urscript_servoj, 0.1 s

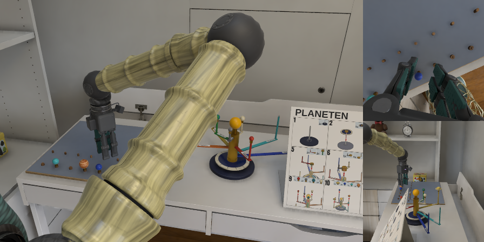R joints 125 30 53 111 -66 -65 116, 679 -73 92, 0 -1 -100, -77 -64 0, 36. Torso joints 475. Camera -195 -419 669, 88 10 -46, 11 -99 0
servoj([2.1842, 0.5257, 0.9230, 1.9324, -1.1557, -1.1432, 2.0162])
rq_move(173)
set_torso([0.475])

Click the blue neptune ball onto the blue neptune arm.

servoj([2.1800, 0.5046, 0.9275, 1.9473, -1.1561, -1.1223, 2.0482])
